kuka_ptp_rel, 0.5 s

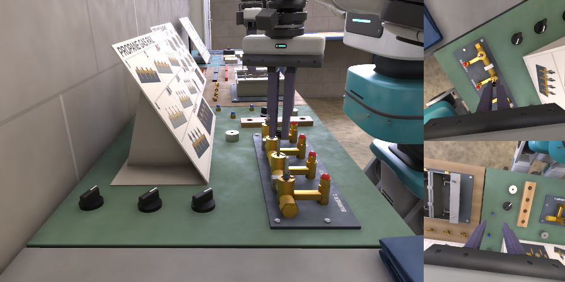R joints 121 66 -104 122 -71 96 -124, 360 -280 147, 0 0 -100, 1 100 0, 47. L joints 97 51 -83 128 101 -97 -30, 339 183 105, 0 0 -100, 95 -31 0, 11. Torso joints 294. Base. Camera 431 757 316, 5 -93 -37, -100 -4 -3

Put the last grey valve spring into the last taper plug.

L: PTP_REL {A1 -2.82, A2 0.31, A3 -1.73, A4 0.85, A5 -3.80, A6 2.01, A7 0.06}
L: GRIP(0.0)
